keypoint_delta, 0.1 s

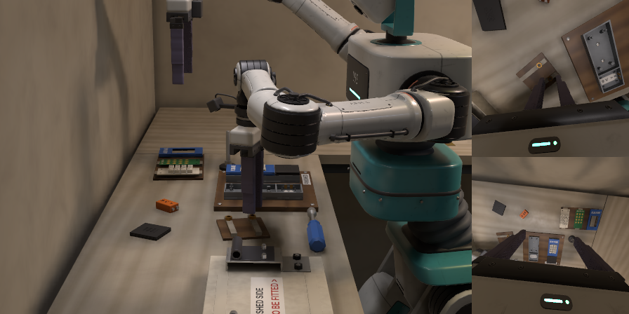R -118 292 1649, 0 100 0, 7 0 100, 128. L 32 515 1416, 0 100 0, 36 0 93, 30. Base. Camera 560, 0 28 96, 100 0 0

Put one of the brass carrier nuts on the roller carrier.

R500500500 L500513499500500501500500501 B500500500
